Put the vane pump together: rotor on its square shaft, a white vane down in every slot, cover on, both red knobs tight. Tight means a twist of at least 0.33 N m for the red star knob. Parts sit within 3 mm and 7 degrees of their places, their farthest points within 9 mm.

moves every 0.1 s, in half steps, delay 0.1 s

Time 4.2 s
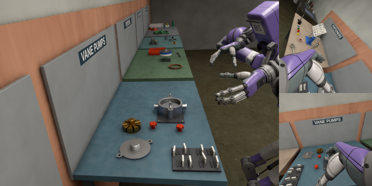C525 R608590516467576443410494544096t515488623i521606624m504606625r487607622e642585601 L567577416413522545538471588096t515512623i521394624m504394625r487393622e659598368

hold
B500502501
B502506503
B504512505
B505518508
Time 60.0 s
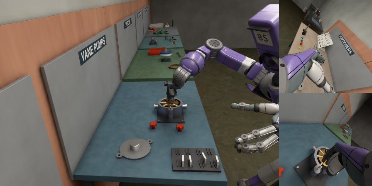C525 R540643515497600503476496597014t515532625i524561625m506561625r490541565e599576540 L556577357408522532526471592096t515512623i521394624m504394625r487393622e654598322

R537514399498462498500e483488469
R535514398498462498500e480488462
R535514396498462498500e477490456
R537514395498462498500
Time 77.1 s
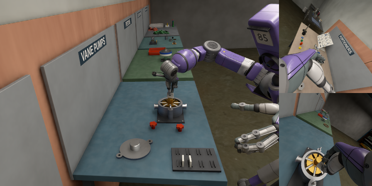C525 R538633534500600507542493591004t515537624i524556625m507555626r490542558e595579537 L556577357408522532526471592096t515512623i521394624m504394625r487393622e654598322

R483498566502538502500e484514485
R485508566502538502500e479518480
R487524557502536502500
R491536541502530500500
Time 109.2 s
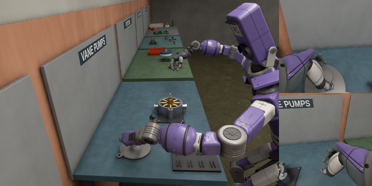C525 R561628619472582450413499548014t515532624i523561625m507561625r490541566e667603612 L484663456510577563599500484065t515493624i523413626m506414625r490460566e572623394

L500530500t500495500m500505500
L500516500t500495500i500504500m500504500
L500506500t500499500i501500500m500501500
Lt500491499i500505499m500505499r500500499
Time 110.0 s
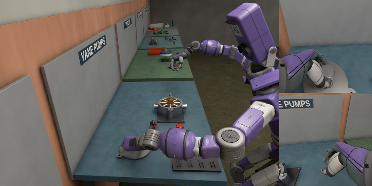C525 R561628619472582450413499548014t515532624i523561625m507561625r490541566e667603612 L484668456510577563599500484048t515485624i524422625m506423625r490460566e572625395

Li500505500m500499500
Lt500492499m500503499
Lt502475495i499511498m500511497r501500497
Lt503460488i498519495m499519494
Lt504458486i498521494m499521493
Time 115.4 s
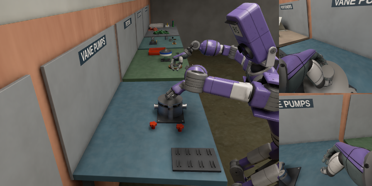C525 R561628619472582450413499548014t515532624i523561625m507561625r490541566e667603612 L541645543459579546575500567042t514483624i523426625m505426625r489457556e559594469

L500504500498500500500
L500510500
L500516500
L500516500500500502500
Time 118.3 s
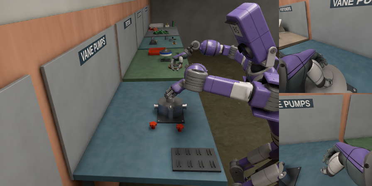C525 R561628619472582450412499548014t515532624i523561625m507561625r490541566e667603612 L541638543462582542576502565048t515483624i524421625m506420625r490460566e560586468

L501392482480512487500t500504500e520420477
L502434462480514487500
L504484440478512486500
L507534422478512486500e488492437
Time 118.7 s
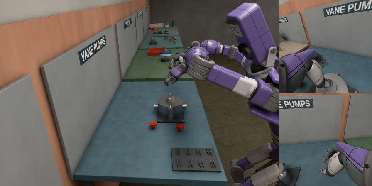C525 R561628619472582450412499548014t515532624i523561625m507561625r490541566e667603612 L541621537473590533582504557051t515486624i523420625m506420625r490460566e562575461

L508562414480512487500e489494433
L509576410480512487500e487506433
L510576413478512486500
L510576414478512484500
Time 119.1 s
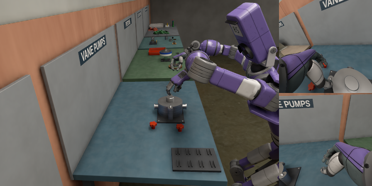C525 R561628619472582450412499548014t515532624i523561625m507561625r490541566e667603611 L543633519484596521587504550051t515486624i523420625m506420625r490460566e559576447

L510576416478512484500
L507576418480512487500
L507576422480512487500
L506568436484510489500
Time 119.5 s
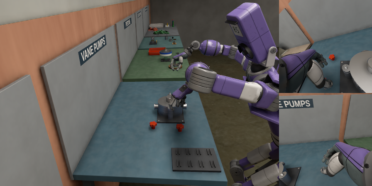C525 R561628619472582450412499548014t515532624i523561625m507561625r490541566e667603611 L546649501495600507591502541051t515486624i523420625m506420625r490460566e557583436

L505554454487508492500
L503540470
L503526482
L501512494498500500500
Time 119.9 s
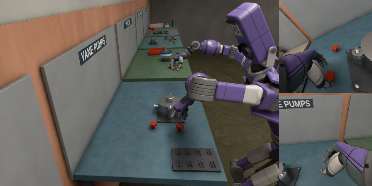C525 R561628619472582450413499548014t515532624i523561625m507561625r490541566e667603611 L547660492500600500593500537051t515486624i523420625m506420625r490460566e556588431

L500504498
hold
hold
L500506500
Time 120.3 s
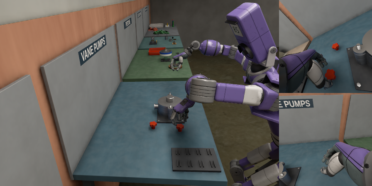C525 R561628619472582450413499548014t515532624i523561625m507561625r490541566e667603611 L547661491500600499593500537051t515486624i523420625m506420625r490460566e556588431

L502514500502500500500
L502524500
L502530500t500497500i500503500m500502500e497510508
L500528500t500495500i500505500m500505500
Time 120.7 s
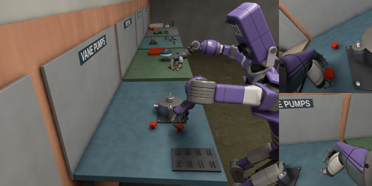C525 R561628619472582450413499548014t515532624i523561625m507561625r490541566e667603612 L547665491500600500593500537050t515486624i523420625m506420625r490460566e555590432

L500518502i500505500
L500510500i500501500m500501500
L500504500t500491498i500504499m500503499r500500498
Lt500498500i500502500m500501500r500500499
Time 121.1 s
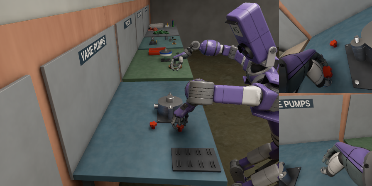C525 R561628619472582450413499548014t515532624i523561625m507561625r490541566e667603612 L547668492500600500593500537040t515480624i523425625m506424625r490460566e555591433

Lt500493499i500505499m500504499r500500498
Lt501487498i499508499m500507499r500500497
Lt502481496i499510499m500509498
Li499509499r500500497
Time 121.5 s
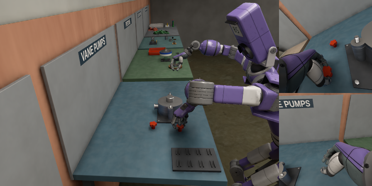C525 R561628619472582450413499548014t515532624i523561625m507561625r490541566e667603612 L547667492500600500593500537034t515477624i523428625m506427625r490460563e555591433

Lt502480495i499511498m500511497r500500497
Li499512498
Lr500499497
L500498500r500499497
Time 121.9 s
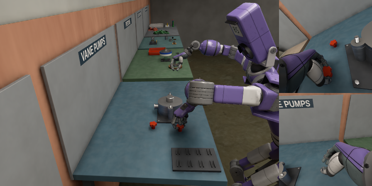C525 R561628619472582450412499548014t515532624i523561625m507561625r490541566e667603612 L547667492500600500593500537033t515477624i524429626m506428625r490460559e555591433

L499486504500498500500
L496468510
L492444527500496500500i499510497r500499499
L487424544500492500500
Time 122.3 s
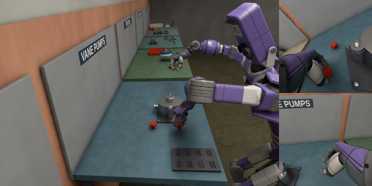C525 R561628619472582450413499548014t515532624i523561625m507561625r490541566e667603612 L546661494500600500592500538033t515477624i524429626m506428625r490459557e556588434

L481416564500488500500
L478418573500486500500r500499499
L475424581500486500500e514460575
L475428581500488500500e525448583
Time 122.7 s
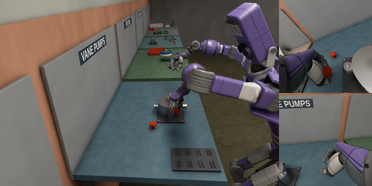C525 R561628619472582450413499548014t515532624i523561625m507561625r490541566e667603612 L542645508500600500588500547033t515477624i524429625m506428625r490457556e558580447

L478450575500488500500e525462581
L481474564500490502500
L487496542502494502500
L493506519
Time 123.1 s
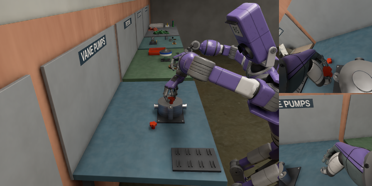C525 R561628619472582450413499548014t515532624i523561625m507561625r490541566e667603612 L538638521500600500585500553033t515477624i524429625m506428625r490457556e562576461

L497510504
hold
hold
hold
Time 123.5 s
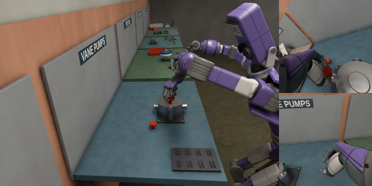C525 R561628619472582450413499548014t515532624i523561625m507561625r490541566e667603612 L538639522500600501585500553033t515477624i524429625m506428625r490457556e561577461

L500504500
L502508502
L502514502
L500516502
L500516500
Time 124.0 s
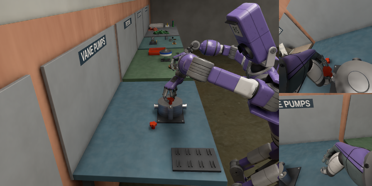C525 R561628619472582450413499548014t515532624i523561625m507561625r490541566e667603612 L538641522500600501585500553033t515477624i524429625m506428625r490457556e561578462

L500514500
L500512500t503479494i498510498m500510498
L500510500
hold
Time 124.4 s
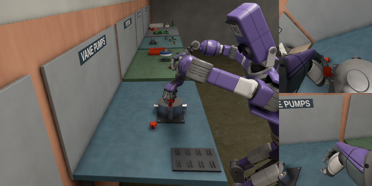C525 R561628619472582450413499548014t515532624i523561625m507561625r490541566e667603612 L538644522499600501585500553033t515477624i524429625m506428625r490457556e561579462

hold
hold
L500506500
L500510500500502500500
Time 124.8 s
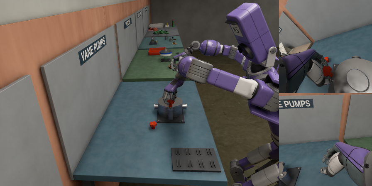C525 R561628619472582450412499548014t515532624i523561625m507561625r490541566e667603612 L538645522499600501585500553033t516476624i524428625m507428625r490457556e560579462

L500510500500522500500
L500504500500548500500
L500504500500576498500
L498504500500590498500
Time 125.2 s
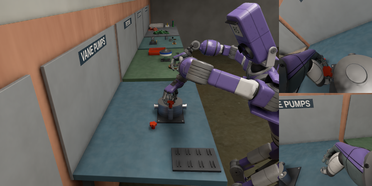C525 R561628619472582450412499548014t515532624i523561625m507561625r490541566e667603612 L538645522500600500597500525033t516477624i524428625m506428625r490457556e559579455

L500502500500584500500
L500502500500566500500t501484496i499508498m500507498e496502439
L500504500500540500500t500494499i500503499m500502499
Lt499500500i500499500m500499500
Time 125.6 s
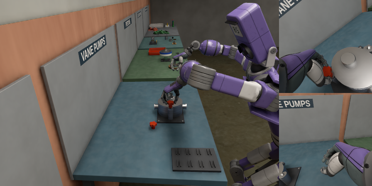C525 R561628619472582450412499548014t515532624i523561625m507561625r490541566e667603612 L538645522500600500598500479034t517478624i524428625m506428625r490457556e558579443

L500502502t500501500i500498500m500498500
Lt500501500i500498500m500498500
Lt500502500i500497500m500498500
Lt500506500i500495500m500495500r500501502
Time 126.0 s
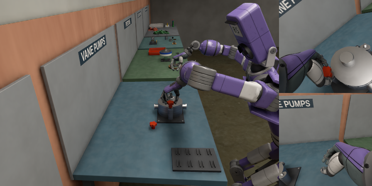C525 R561628619472582450413499548014t515532624i523561625m507561625r490541566e667603612 L538646522500600500598500478039t516480624i524426625m506426625r490457556e558579442

Lt499508500i500494500m500494500r500501505
L500500500500502500500t499506500r500501505
Lr500501506
Lr500501505
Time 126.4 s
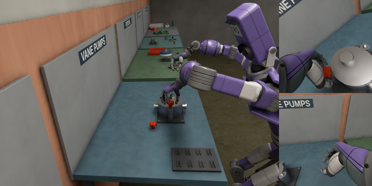C525 R561628619472582450413499548014t515532624i523561625m507561625r490541566e667603612 L538646522500600500597500477052t515487624i524420625m506420625r490459561e558579442

Lr500501504
hold
Lr500500501
Lr500500501
hold
L500502498501500506500
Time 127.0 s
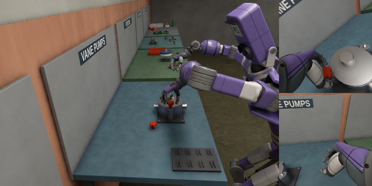C525 R561628619472582450413499548014t515532624i523561625m507561625r490541566e667603612 L538646522500600500597500477052t515487624i524420625m506420625r490460566e558579442

L502504498504498515500
L506506499504500523500
L508508499505500529500
L508508499507500532500
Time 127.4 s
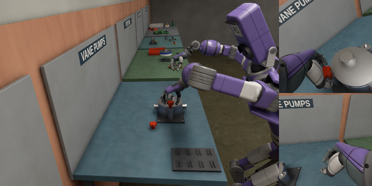C525 R561628619472582450412499548014t515532624i523561625m507561625r490541566e667603612 L539647522486599503596515478052t515487624i524420625m506420625r490460566e558579443

L506508499507500532500
L504506499504500523500
L504506499503500517500
hold
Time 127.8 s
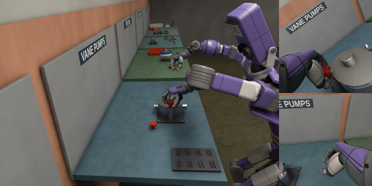C525 R561628619472582450413499548014t515532624i523561625m507561625r490541566e667603612 L539648522468595507592532479052t515487624i524420625m506420625r490460566e558580446

hold
hold
L504502499500500502500
L510502502
L514502516
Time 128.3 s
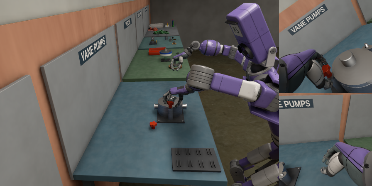C525 R561628619472582450412499548014t515532624i523561625m507561625r490541566e667603612 L540648522466594507591535479052t515487624i524420625m506420625r490460566e557581447

L517500533
L531500535
L547500524m500503500e507496542
L551500496m500505499e507492521
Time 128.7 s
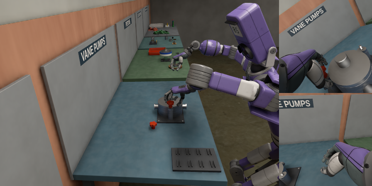C525 R561628619472582450413499548014t515532624i523561625m507561625r490541566e667603612 L544648527466594507591535479055t515487624i524420625m506415626r490460566e558581455

L545500473e502490498
L524500453m499508499
L503502444m497507499
L486504439m496502500
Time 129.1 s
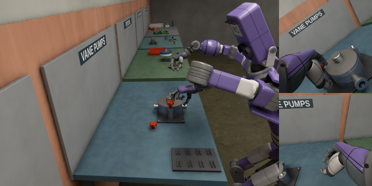C525 R561628619472582450413499548014t515532624i523561625m507561625r490541566e667602612 L552648523466594508591535477050t515487624i524420625m509425624r490460566e558579452

L476506445500496498500m498496501
L460504459m498495501
L447504475i500492501m500496501
L443504503i500488501
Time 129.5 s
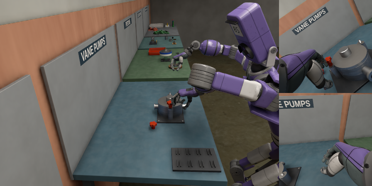C525 R561628619472582450412499548014t515532624i523561625m507561625r490541566e667603611 L548648513466594508591535479046t515487624i523430624m505422625r490460566e558579441

L448504530i502484502
L472502548i503486501m501499500
L497500554
L510500548i501501500
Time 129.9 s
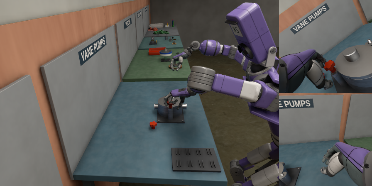C525 R561628619472582450413499548014t515532624i523561625m507561625r490541566e667603612 L540649519466594508592534479055t515487624i524414626m506420625r490460566e557581446

L515500545i499505500
L531500535i499506500
L545500522m500504500
L551500496e507488519
